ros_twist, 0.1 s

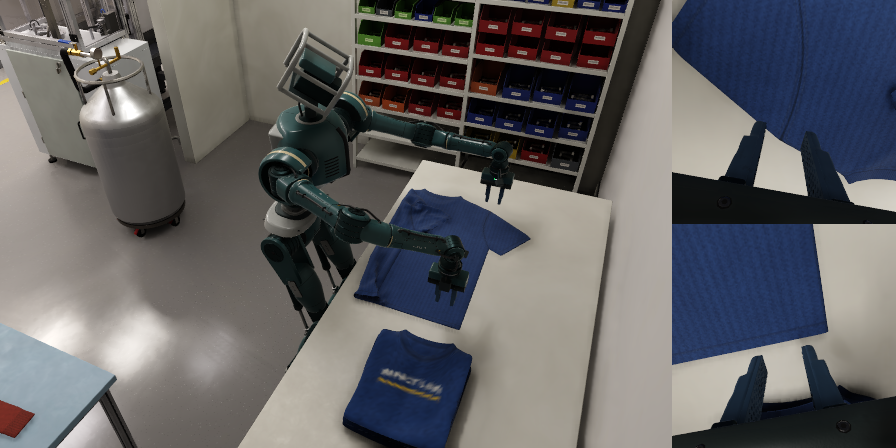R 586 -229 900, -1 0 -100, 100 1 -1, 35. L 606 338 903, 0 0 -100, -100 -1 0, 35. Base. Camera 815 -1417 2156, -35 70 -63, 90 43 -3

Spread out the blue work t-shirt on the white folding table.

right_twist: {linear: {x: 0.000, y: 0.000, z: 0.000}, angular: {x: 0.00, y: 0.00, z: 0.00}}
right_gripper: {position: 0.035}
left_twist: {linear: {x: 0.000, y: 0.000, z: 0.000}, angular: {x: 0.00, y: 0.00, z: 0.00}}
left_gripper: {position: 0.035}
cmd_vel: {linear: {x: 0.043, y: 0.000}, angular: {z: 0.00}}
